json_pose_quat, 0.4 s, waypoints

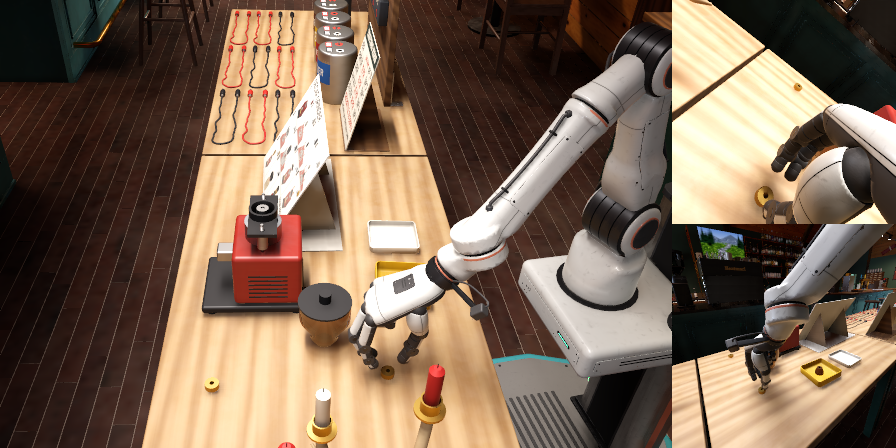R 565 113 837, 1 0 -100, 98 -17 1, 36, tips 21 38 177, 34 95 178, 9 95 177, -14 57 94, -30 56 85. Base. Camera 884 919 1780, -20 -78 -60, -97 22 4
{"arm": {"position": [0.565, 0.113, 0.837], "rotation": [0.004, 0.766, 0.643, 0.002], "gripper": 0.036, "thumb": [0.021, 0.038, 0.177], "index": [0.034, 0.095, 0.178], "middle": [0.009, 0.095, 0.177], "ring": [-0.014, 0.057, 0.094], "little": [-0.030, 0.056, 0.085]}, "base": [0.000, 0.000, 0.000]}

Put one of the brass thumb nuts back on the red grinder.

{"arm": {"position": [0.563, 0.114, 0.803], "rotation": [0.004, 0.764, 0.646, 0.001], "gripper": 0.026, "thumb": [0.021, 0.044, 0.176], "index": [0.034, 0.091, 0.178], "middle": [0.009, 0.091, 0.177]}}
